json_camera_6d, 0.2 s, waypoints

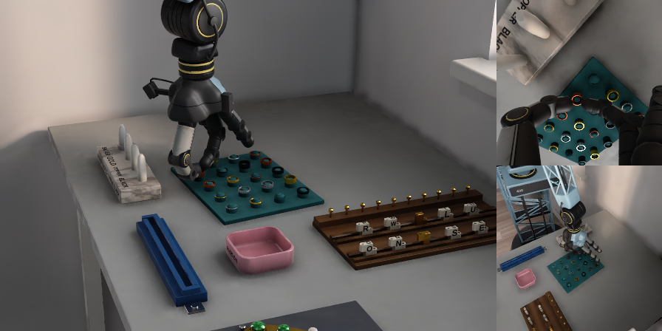R -83 8 1456, 2 90 43, 45 -39 80, 13, tips 0 -23 158, 30 124 158, 0 14 160, -30 124 158. Base. Camera 1390, 0 -92 -40
{"arm": {"position": [-0.083, 0.008, 1.456], "rotation": [-0.891, -0.182, 0.416, 0.454, -0.388, 0.802], "gripper": 0.013, "thumb": [0.000, -0.023, 0.158], "index": [0.030, 0.124, 0.158], "middle": [0.000, 0.014, 0.160], "ring": [-0.030, 0.124, 0.158]}, "base": [0.000, 0.000, 0.000]}

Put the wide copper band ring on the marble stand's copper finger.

{"arm": {"position": [-0.083, 0.007, 1.456], "rotation": [-0.891, -0.182, 0.416, 0.454, -0.388, 0.802], "gripper": 0.012, "thumb": [0.000, -0.022, 0.158], "index": [0.030, 0.120, 0.161], "middle": [0.000, 0.013, 0.159], "ring": [-0.030, 0.120, 0.161]}, "base": [0.000, 0.000, 0.000]}
